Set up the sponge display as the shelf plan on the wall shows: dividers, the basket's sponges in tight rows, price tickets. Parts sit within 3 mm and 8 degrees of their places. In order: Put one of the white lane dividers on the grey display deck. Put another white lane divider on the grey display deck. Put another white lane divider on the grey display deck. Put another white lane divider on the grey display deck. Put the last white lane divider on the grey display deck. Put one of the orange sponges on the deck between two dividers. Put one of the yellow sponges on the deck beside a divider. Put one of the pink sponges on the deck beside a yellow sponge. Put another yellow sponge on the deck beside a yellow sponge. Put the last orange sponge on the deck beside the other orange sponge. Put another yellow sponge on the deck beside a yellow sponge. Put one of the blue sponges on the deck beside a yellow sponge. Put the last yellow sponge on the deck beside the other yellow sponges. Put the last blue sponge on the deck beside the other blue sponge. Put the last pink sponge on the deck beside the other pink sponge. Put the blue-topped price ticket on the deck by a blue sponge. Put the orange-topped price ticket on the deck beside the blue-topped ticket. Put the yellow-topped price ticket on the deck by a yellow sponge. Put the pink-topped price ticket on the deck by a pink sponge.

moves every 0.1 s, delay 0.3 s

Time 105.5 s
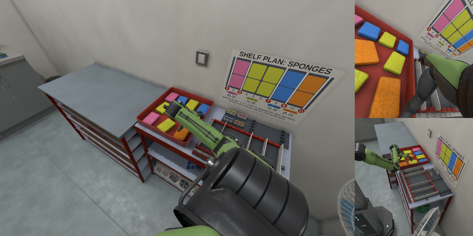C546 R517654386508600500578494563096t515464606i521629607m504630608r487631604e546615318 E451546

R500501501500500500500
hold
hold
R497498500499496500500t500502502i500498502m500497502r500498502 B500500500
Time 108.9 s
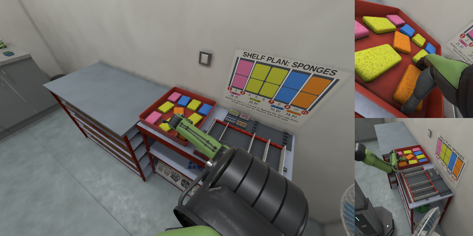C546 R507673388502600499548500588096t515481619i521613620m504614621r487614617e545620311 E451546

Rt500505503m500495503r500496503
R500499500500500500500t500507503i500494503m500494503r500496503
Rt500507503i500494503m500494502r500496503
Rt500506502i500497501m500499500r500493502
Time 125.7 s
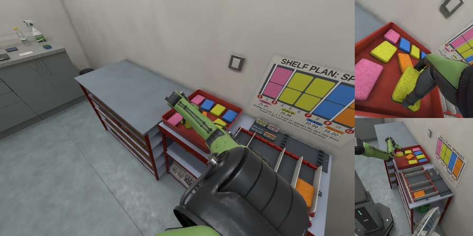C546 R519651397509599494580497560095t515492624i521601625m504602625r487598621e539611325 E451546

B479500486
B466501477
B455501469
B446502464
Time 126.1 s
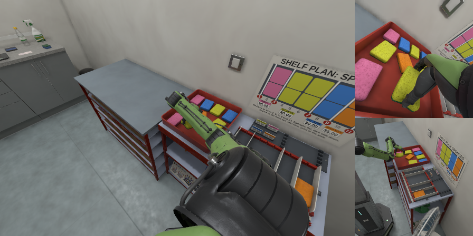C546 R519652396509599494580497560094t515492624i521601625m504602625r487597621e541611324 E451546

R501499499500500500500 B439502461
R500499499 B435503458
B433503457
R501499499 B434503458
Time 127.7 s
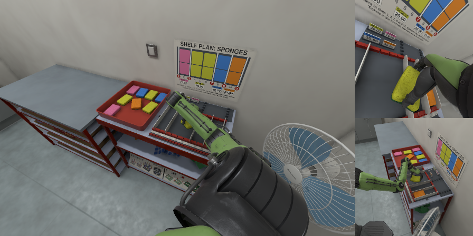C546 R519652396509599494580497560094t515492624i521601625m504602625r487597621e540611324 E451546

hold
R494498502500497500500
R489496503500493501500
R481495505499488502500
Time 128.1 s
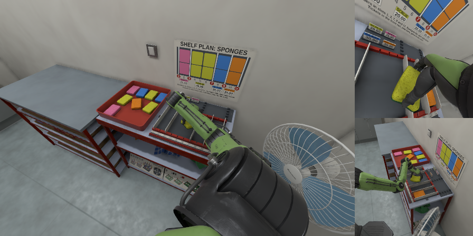C546 R519651396509599494580497560094t515492624i521601625m504602625r487597621e539611325 E451546

R474496507499484503500
R470498507499482503500
R470500506500481502500
R470503504500481502500
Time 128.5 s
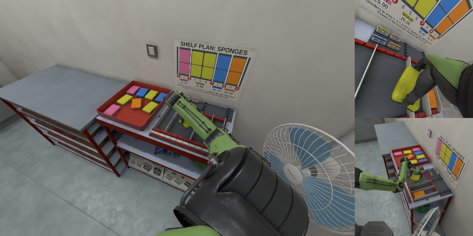C546 R515650398508600494574498568094t515492624i521601625m504602625r487597621e538611325 E451546

R471507502499483502500
R477513501499486502500
R484517500500490502500
R493520499
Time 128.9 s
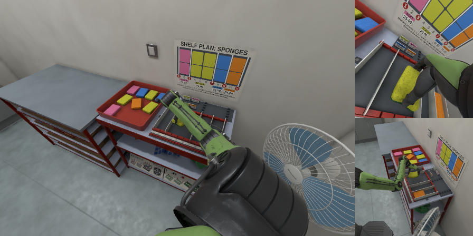C546 R502650400506600495553501585094t515492624i521601625m504602625r487597621e533612324 E451546

R498521499501498502500
R501523500501500503500
R501524500501500503500
R501523499
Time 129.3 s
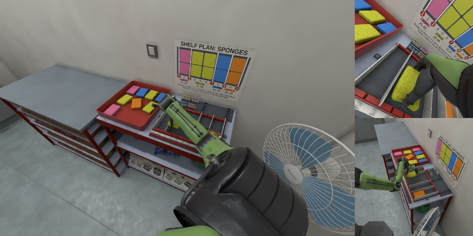C546 R495657400505600495539503592094t515492624i521601625m504602625r487597621e531615322 E451546

R501520499500500502500
R500514499501500502500
R500509500
R501504500t500499499i500502499m500502499r500503500
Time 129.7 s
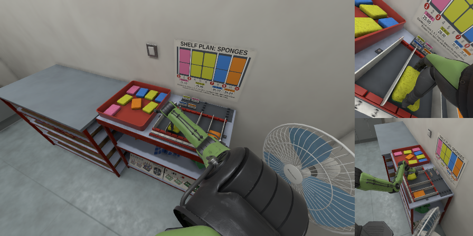C546 R496667400501600495539504592094t515492624i521601625m504602625r487597621e531617320 E451546

Rt500494497i500508497m500508498r500511498
Rt500491496i500511496m500511497r501515497
Rt500492496i500510496m500509497r501513497
Rt500494497
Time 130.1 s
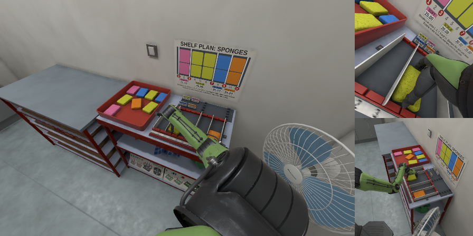C546 R496671400499600496538504592095t515491624i521601625m504602625r487597621e531618319 E451546

Rt500498499i500502499r500502499
hold
R499499500t500499499i500501499m500502499r500502499
R499496500
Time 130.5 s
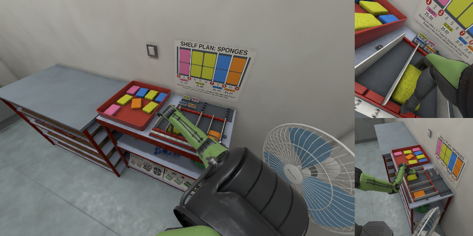C546 R496671400499600496538504592096t516481619i521613620m504613622r488613618e531618318 E451546

R499490500500500499500
R500481500499500498500
R499474500499500497500
R499473500499500497500
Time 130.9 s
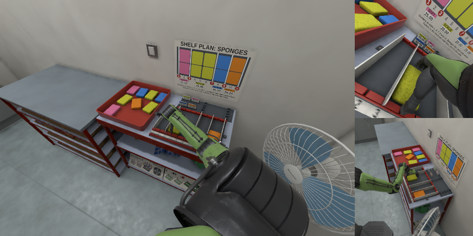C546 R496670400500600496539504592096t516479618i521614619m504615620r488616617e531618319 E451546

R499478500
R500486500499500498500
R500494500
R500497500500500500500
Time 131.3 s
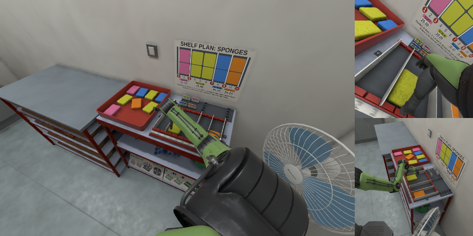C546 R496660400504600495539503592096t516479618i521615619m504616620r488616617e531616321 E451546

hold
hold
hold
B502500502
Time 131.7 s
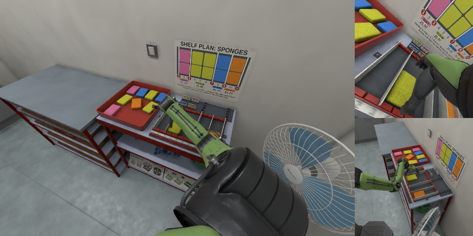C546 R496657400505600495539503592096t516479618i521615619m504616620r488616617e531615322 E451546

B510500507
B521500514
B533501522
R496502502 B543501529
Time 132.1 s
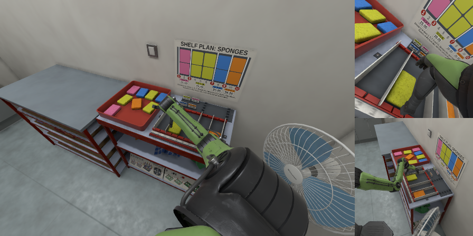C546 R496657400505600495539503592096t516479618i521615619m504616620r488616617e531615322 E451546

B552502534
B559502538
R499500500 B564502542
B567503543
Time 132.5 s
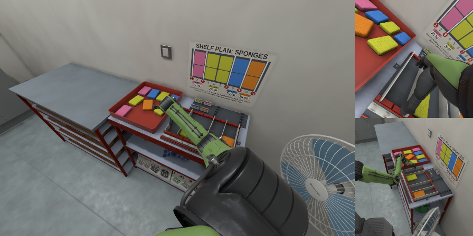C546 R495657400504600495539503592096t516479618i521615619m504616620r488616617e530615322 E451546

R498500500 B568503545
B568503543
B566503541
B561502539
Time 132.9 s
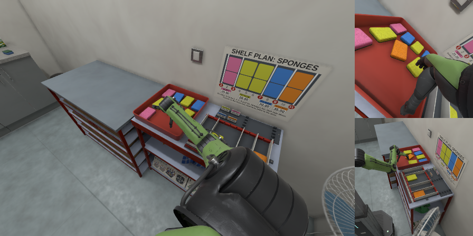C546 R495657400505600495539503592096t516479618i521615619m504616620r488616617e535615319 E451546

B555502534
B547502530
B537501524
R502499499 B526501515
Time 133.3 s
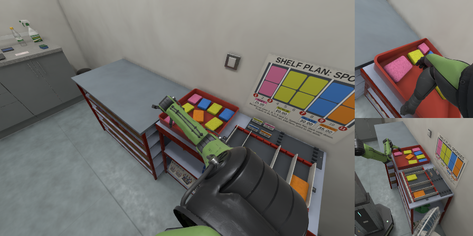C546 R496657400505600495539503592096t516479618i521615619m504616620r488616617e531615321 E451546

B514500508
hold
hold
hold
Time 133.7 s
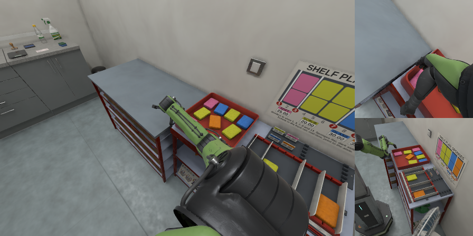C546 R496657400505600495539503592096t516479618i521615619m504616620r488616617e532615321 E451546

hold
hold
R507495504500504499500t500501501i500499501m500499501r500498501
R517490508501508499500t500503501i500497501m500498500
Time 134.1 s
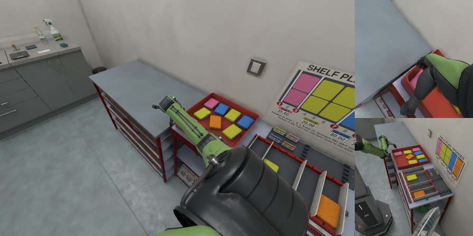C546 R496657401505600495539503592096t516479618i521615619m504616620r488616617e530615322 E451546

R528490511501512498500t500501500i500499500
R535494511500516498500t500503501i500498501m500498500
R539499510500518497500
R537504507500517498500
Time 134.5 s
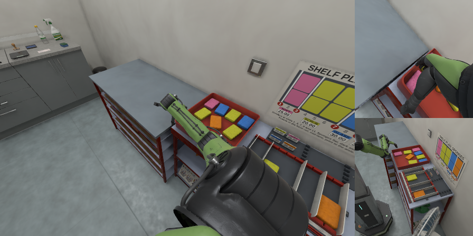C546 R500655403505600495546502589096t516481619i521613620m504614621r488615618e531614323 E451546

R528507503501512498500
R518507501501507499500t500498500i500501500m500501501
R509506500
R503503500500501500500
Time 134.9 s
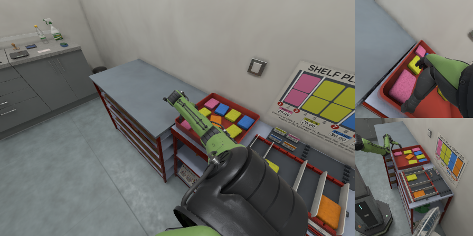C546 R515655406507600493566500575096t515483619i521612621m504613621r488614618e535610326 E451546

R501501500
hold
hold
hold
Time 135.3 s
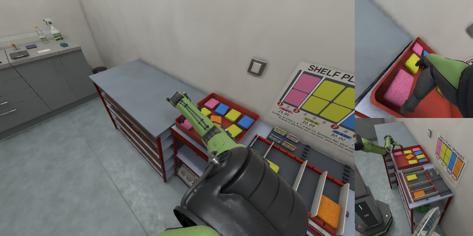C546 R519657407508600494569499572096t515481619i521613620m504614622r488614618e536609327 E451546

hold
R499506502501500501500
R498513504502500503500
R497522504503500504500
R498526503503499504500
R499526501503499504500
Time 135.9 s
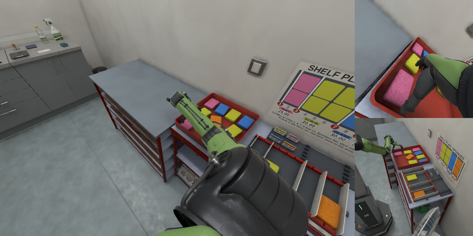C546 R519658407507600494569499572096t515481619i521613620m504614622r488614618e536609327 E451546

R500522499502500503500
R500516499502500502500
R500511500501500502500
R500505500501500501500
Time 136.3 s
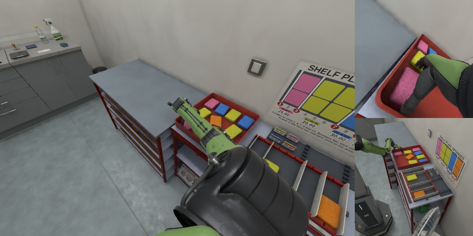C546 R518668408501600498568500573096t515481619i521613620m504614622r488614618e535611325 E451546

hold
hold
Rt500504502i500494503m500494502r500495503
R500500500t500505503i500493504m500494503r500494503
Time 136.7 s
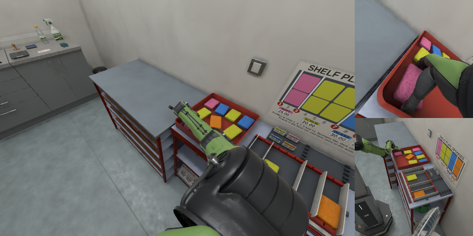C546 R518673408499600499569501573096t515481619i521613620m504614622r488614618e534613324 E451546

Rt500505503i500493503m500494503r500494503
Rt500505502i500495502m500496502r500494502
Ri500498501m500499500r500493501
Rt500507502i500497501m500499500
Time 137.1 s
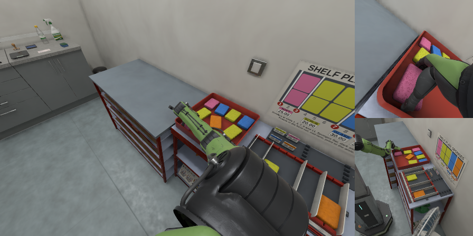C546 R518673408499600500569501573096t515483621i521609623m504610623r488611620e534613324 E451546

R500500500
R500497500
R500491500499500499500
R499482500498500497500t500505502i500496502m500497501r500498500
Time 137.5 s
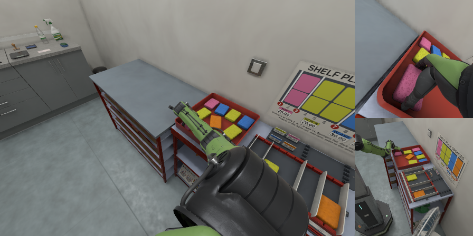C546 R518673408499600500568501573096t515486622i521606624m504607625r488604621e534613324 E451546

R499472501498500496500r500495500
R499464501498501496500
R499461500497501496500m500498500r500495500
R499467500497500496500
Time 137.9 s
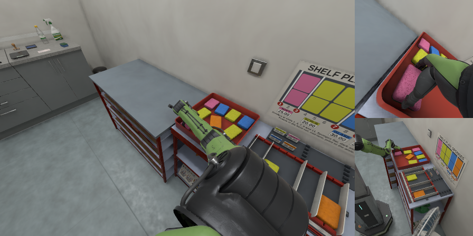C546 R518671408500600499569501573096t515489623i521605624m504607625r488603621e535612324 E451546

R500476500
R500488499499500499500
R500495500t499502501
hold
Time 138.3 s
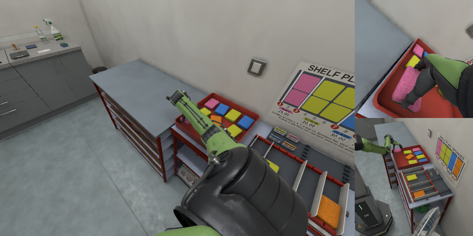C546 R518655409506600495569499572096t516490624i521600626m504603625r488599621e535608328 E451546

hold
R499500499 B499500499
B494500497
B485500494
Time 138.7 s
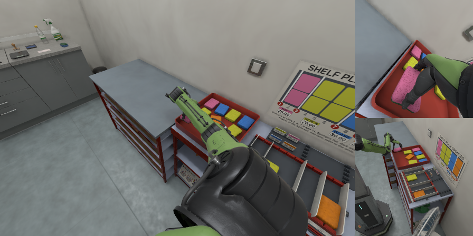C546 R518652408507600494569499572096t515489623i521600626m504603625r488598621e535607329 E451546

Ri500501500 B473500490
B462501486
B452501482
B444501480
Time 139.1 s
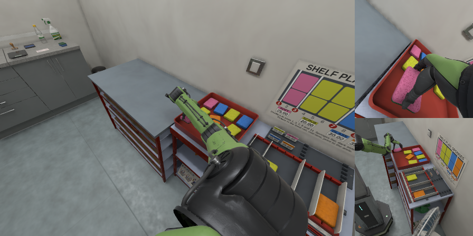C546 R518652408508600494569499572096t515490623i521600626m504603625r488598621e536607328 E451546

B438501479
R501499499t500505502i500498501m500499500 B434501477
B431502476
B431502475
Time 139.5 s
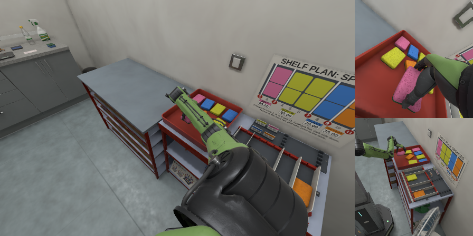C546 R518652408507600494569499572096t515490624i521602625m504603625r488598621e535607328 E451546

Rt500503501 B433502477
Ri500501500 B437501479
B443501481
R498500501 B451501483
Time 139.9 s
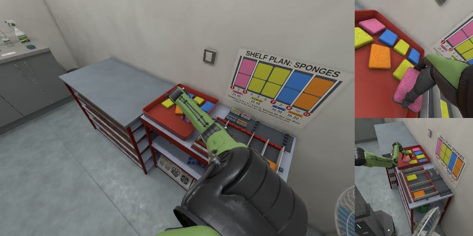C546 R518652408508600494569499572095t515491624i521600626m504602625r488598621e539607326 E451546

R498500501t500502501 B460501486
B470501490
B481500495
hold
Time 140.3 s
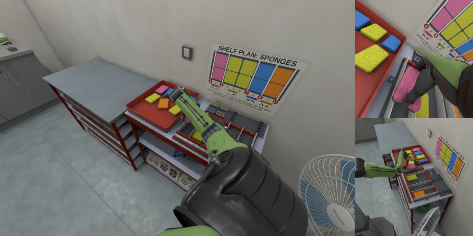C546 R517651409507600495569499572096t515491624i521601626m504602625r488598621e535607329 E451546

hold
Rm500501500
Rt499502501
hold
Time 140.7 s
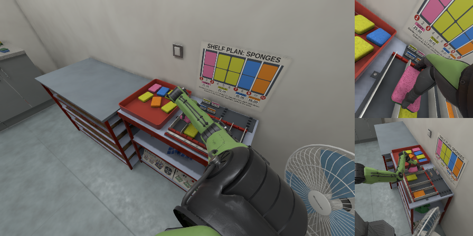C546 R517651409507600495569499572096t516490624i521601626m504602625r488598621e534607329 E451546

hold
hold
hold
R492498500500498501500
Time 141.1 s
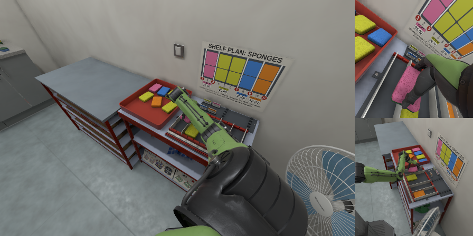C546 R517652408507600494569499572096t515490624i521602626m504603625r488598621e535607329 E451546

R485496498500495501500
R475499495499491502500
R470506493499489503500
R475513494500491503500
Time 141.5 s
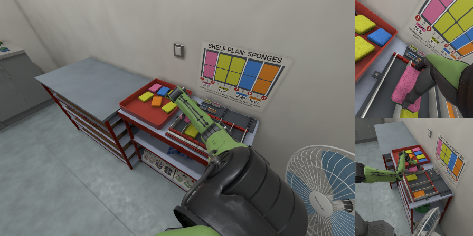C546 R516651408507600494568499573096t515490624i521602626m504603625r488598621e535607328 E451546

R486518495500495502500
R495521497500498502500
R499522499500499502500
R500523499501500502500
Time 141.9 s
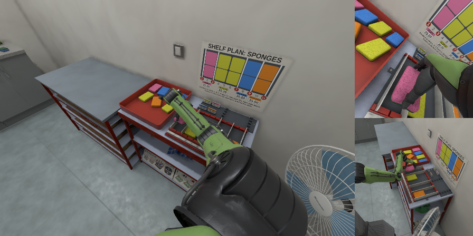C546 R506653406504600494558502581096t515490624i521602626m504603625r488598621e532610327 E451546

R501522499502500503500
R501521499
R501518499501500502500
R500513500
